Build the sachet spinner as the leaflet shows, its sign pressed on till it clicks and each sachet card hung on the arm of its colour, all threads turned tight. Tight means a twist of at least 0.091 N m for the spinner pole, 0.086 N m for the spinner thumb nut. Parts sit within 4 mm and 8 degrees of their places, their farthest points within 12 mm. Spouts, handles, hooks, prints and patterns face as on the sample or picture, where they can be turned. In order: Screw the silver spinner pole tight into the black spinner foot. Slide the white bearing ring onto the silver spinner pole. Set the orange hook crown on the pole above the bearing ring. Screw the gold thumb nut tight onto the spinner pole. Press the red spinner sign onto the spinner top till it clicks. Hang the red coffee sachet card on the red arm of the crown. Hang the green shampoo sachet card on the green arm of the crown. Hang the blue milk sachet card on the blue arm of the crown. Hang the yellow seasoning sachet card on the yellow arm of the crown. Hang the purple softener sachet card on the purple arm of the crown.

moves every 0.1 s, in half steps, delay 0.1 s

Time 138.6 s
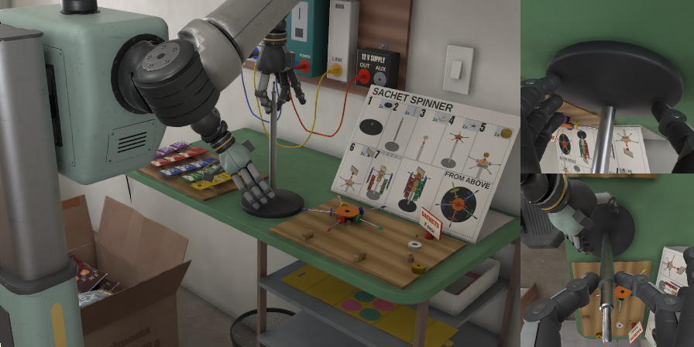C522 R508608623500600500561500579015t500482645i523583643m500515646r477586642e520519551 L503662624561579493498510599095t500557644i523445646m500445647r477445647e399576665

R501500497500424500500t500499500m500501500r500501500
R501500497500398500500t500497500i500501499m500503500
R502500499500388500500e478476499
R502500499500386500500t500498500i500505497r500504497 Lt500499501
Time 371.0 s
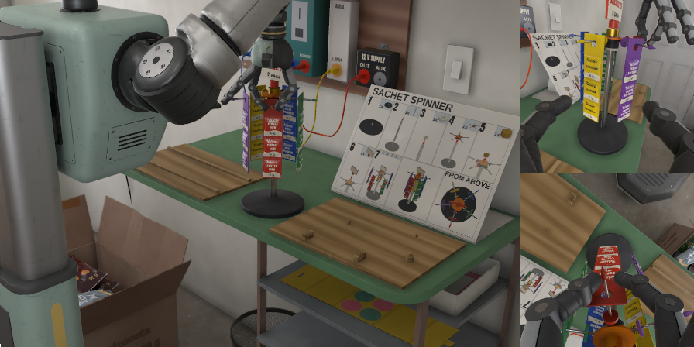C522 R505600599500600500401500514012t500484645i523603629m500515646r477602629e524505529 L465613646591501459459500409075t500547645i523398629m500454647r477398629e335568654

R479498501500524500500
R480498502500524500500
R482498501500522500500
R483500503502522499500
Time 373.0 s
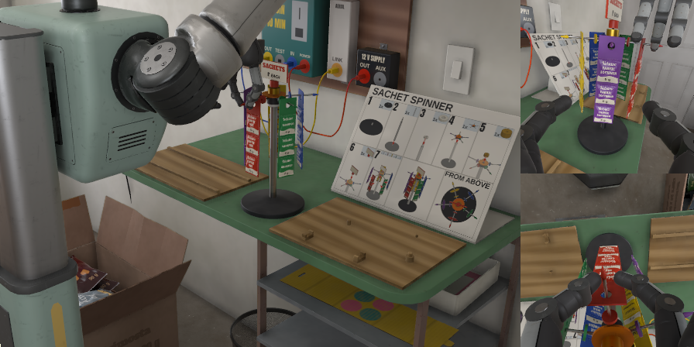C522 R491600607500600500432500573012t500484645i523603629m500515646r477602629e521508540 L465613646591501459459500409075t500547645i523398629m500454647r477398629e335569654

hold
hold
hold
R497494495t500496500m500503500
R493488492t500492500m500507500
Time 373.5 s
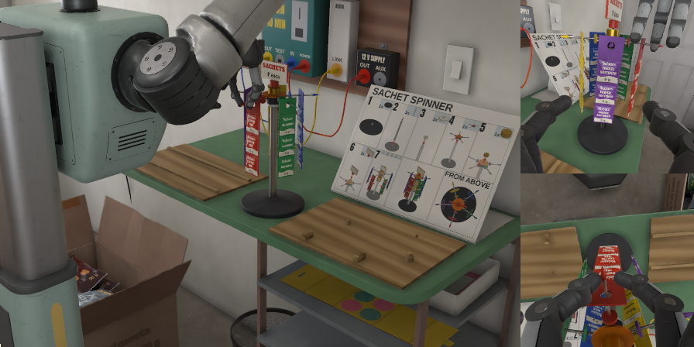C522 R491600606500600500432500573013t500484645i523603629m500515646r477602629e520508540 L465613646591501459459500409075t500547645i523398629m500454647r477398629e335569654

R490478487t500489500m500510500
R484470481t500488500m500512500
R470470469t500488500m500512500
R458476457t500488500m500512500e496482481
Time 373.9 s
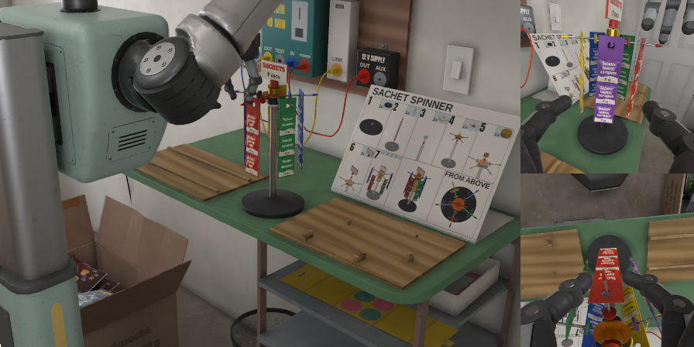C522 R487595603500600500432500573038t500472645i523603629m500527646r477602629e520505537 L465613646591501459459500409075t500547645i523398629m500454647r477398629e335569654

R451480450t500488500m500511500e496482481
R448486448e498488485
R449488449e498492489
R455490457e498494492
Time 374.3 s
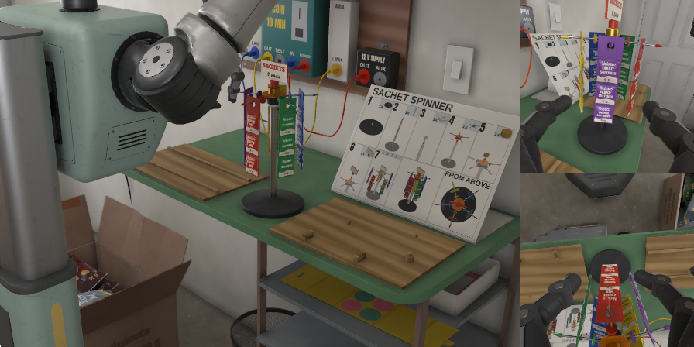C522 R476591592501600500432500573058t500461645i523603629m500537646r477602629e519502533 L464613645591501459459500409075t500547645i523398629m500454647r477398629e335568654

R467492468
R480496479
R491496489
hold
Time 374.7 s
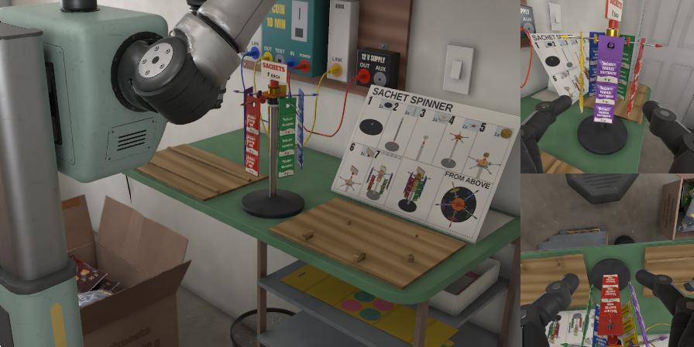C522 R471590588500600500432500573060t500460645i523603629m500538646r477602629e519501532 L465613646591501459459500409075t500547645i523398629m500454647r477398629e335568654

hold
hold
hold
hold
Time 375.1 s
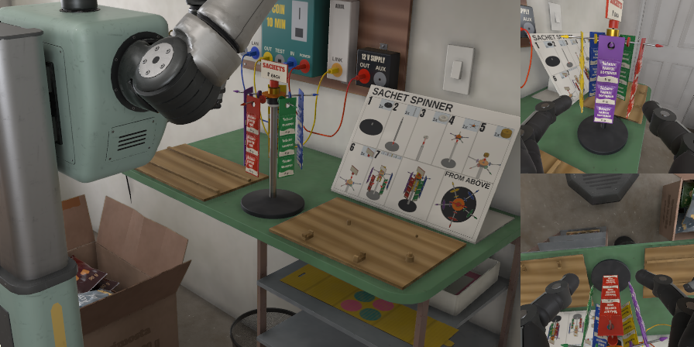C522 R471590588500600500432500573060t500460645i523603629m500538646r477602629e519501532 L465613646591501459459500409075t500547645i523398629m500454647r477398629e335568654

hold
hold
hold
hold
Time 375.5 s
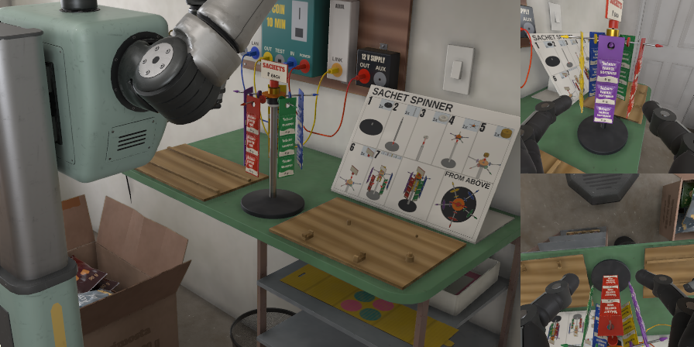C522 R471590588500600500432500573060t500460645i523603629m500538646r477602629e519501532 L465613646591501459459500409075t500547645i523398629m500454647r477398629e335568654

done
